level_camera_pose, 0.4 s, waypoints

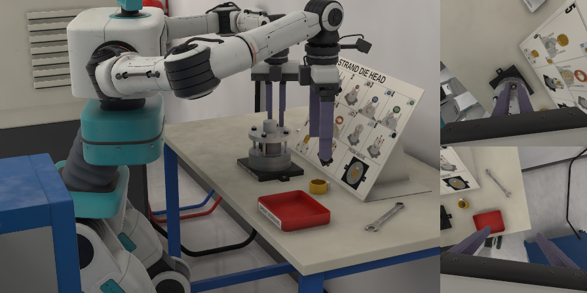R 196 482 1426, 0 100 0, 2 0 -100, 128. L 140 583 1901, 0 100 0, 99 0 -11, 19. Base. Camera 706, -1 32 95, 100 2 0
R549620607500600500502500400128 L535646725500600500599500489019 B500500500

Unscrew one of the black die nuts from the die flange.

L535646725500600500550500413019
